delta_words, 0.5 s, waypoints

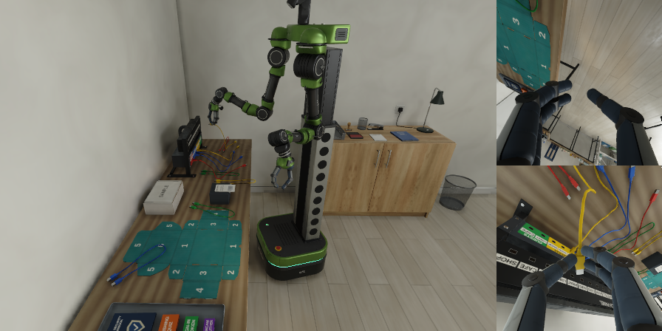R -275 664 1966, -13 96 -26, 73 -8 -68, 7, tips 0 -11 145, 12 11 147, -12 14 148. L 152 716 1151, -24 88 -41, 93 33 17, 22, tips 0 20 146, 12 -19 147, -12 -19 147. Base. Camera 1706, 0 46 89, 100 1 0

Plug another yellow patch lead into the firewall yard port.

R left 33 down 132 near 44 tipaway 4 cw 34 tipright 10 close 7t500510496i500491496m500489496 L right 0 close 1t500500500i500500500m500500500
